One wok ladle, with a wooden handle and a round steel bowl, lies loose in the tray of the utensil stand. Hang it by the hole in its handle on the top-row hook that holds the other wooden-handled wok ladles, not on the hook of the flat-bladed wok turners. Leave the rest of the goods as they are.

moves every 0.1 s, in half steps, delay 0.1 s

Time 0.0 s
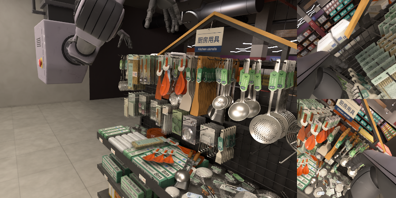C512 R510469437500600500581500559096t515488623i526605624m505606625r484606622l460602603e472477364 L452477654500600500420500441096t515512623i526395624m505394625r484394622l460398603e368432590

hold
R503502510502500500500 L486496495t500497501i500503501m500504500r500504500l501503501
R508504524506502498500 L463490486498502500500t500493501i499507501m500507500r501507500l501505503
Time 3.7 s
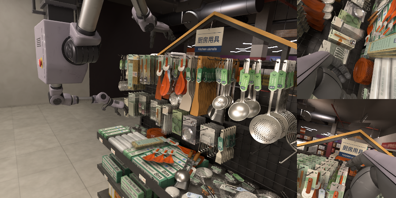C512 R515475514514578561576452544096t515488623i526605624m505606625r484606622l460602603e468426399 L456612615528584547404526510034t515478624i523429625m505429625r487428622l467428609e347571563

hold
hold
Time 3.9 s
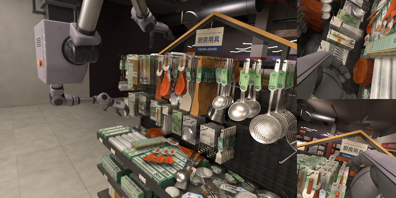C512 R514475515514578562576452543096t515488623i526605624m505606625r484606622l460602603e468425400 L457613615527584547404525511034t515478624i523429625m505429625r487428622l467428609e350572562

hold
B500497499
B500490495
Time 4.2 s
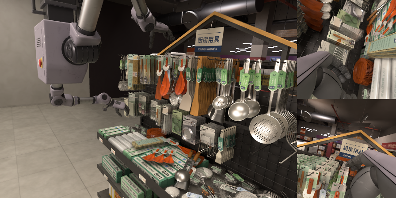C512 R514475515514578562576452544096t515488623i526605624m505606625r484606622l460602603e468426400 L457613615528584547404526511034t515478624i523429625m505429625r487428622l467428609e349572562

B500479490
B501468485
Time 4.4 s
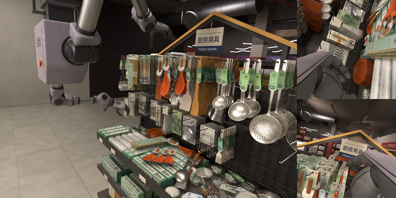C512 R515475513514577562576452543096t515488623i526605624m505606625r484606622l460602603e468426398 L458613614528584547404526511034t515478624i523429625m505429625r487428622l467428609e351572561

B501458480
B501448475
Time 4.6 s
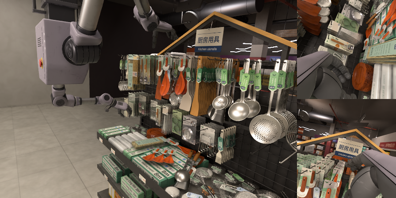C512 R520475506515578561577452542096t515488623i526605624m505606625r484606622l460602603e470426392 L464613608529584546404526513034t515478624i523429625m505429625r487428622l467428609e356572557

B500440472
B500435470
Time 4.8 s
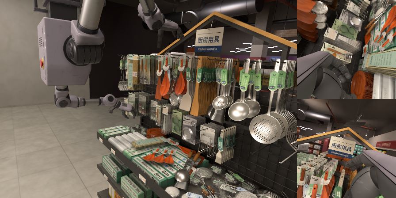C512 R527475494517577561578452539096t515488623i526605624m505606625r484606622l460602603e473426381 L475612598530584545405526516034t515478624i523429625m505429625r487428622l467428609e365572551

B500432468
R500500500 B500429466
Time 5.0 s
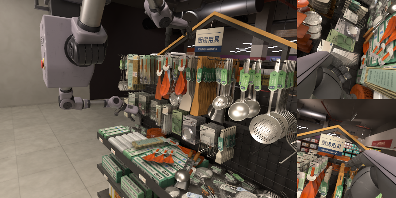C512 R535475477520577560580452536096t515488623i526605624m505606625r484606622l460602603e477426368 L488613583532584544405526520034t515478624i523429625m505429625r487428622l467428609e376572541

B499428465
B499429466
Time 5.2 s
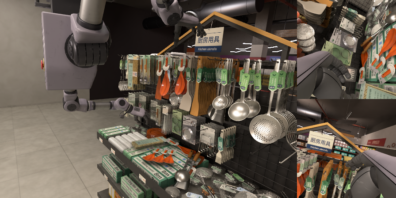C512 R543475459523577559582452532096t515488623i526605624m505606625r484606622l460602603e480426352 L501613567534584542407526525034t515478624i523429625m505429625r487428622l467428609e387572531

B500433468
B500437470
